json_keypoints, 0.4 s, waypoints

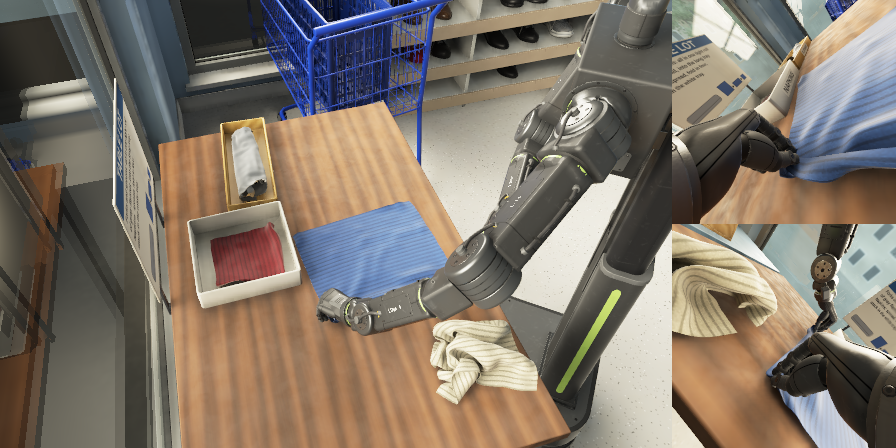R 228 248 819, 11 14 -98, 57 80 18, 0, tips 16 35 105, 19 47 107, 4 39 105, -10 38 103, -23 40 92. L 473 438 820, 25 -9 -96, -91 32 -26, 0, tips 17 -32 106, 19 -43 106, 4 -38 105, -11 -38 102, -24 -40 92. Base. Camera 124 1065 1906, 31 -60 -74, -90 -43 -3
{"right": {"points": [214.7, 230.5, 937.5, 222.1, 239.7, 817.6, 233.4, 255.8, 821.2], "thumb": [15.7, 35.1, 104.6], "index": [19.4, 47.4, 106.9], "middle": [3.9, 38.6, 105.3], "ring": [-10.2, 38.5, 102.5], "little": [-22.8, 40.0, 91.8]}, "left": {"points": [443.8, 449.6, 936.0, 464.3, 441.7, 817.6, 482.5, 435.3, 822.9], "thumb": [16.7, -32.2, 105.7], "index": [18.8, -43.5, 105.9], "middle": [4.3, -38.1, 104.6], "ring": [-10.7, -38.2, 102.0], "little": [-23.5, -39.9, 92.2]}, "base": [0.0, 0.0, 0.000]}

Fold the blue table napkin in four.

{"right": {"points": [212.3, 232.9, 935.1, 218.2, 243.0, 815.3, 229.3, 259.2, 818.9], "thumb": [15.1, 56.3, 94.8], "index": [15.8, 26.5, 98.6], "middle": [3.9, 31.8, 101.4], "ring": [-10.2, 39.2, 102.5], "little": [-22.7, 40.0, 91.8]}, "left": {"points": [443.2, 452.2, 934.1, 463.4, 444.7, 815.6, 481.6, 438.2, 820.8], "thumb": [15.4, -57.8, 94.2], "index": [16.0, -27.9, 98.8], "middle": [4.1, -33.7, 102.1], "ring": [-10.6, -38.1, 102.0]}, "base": [-0.1, -0.1, 0.000]}
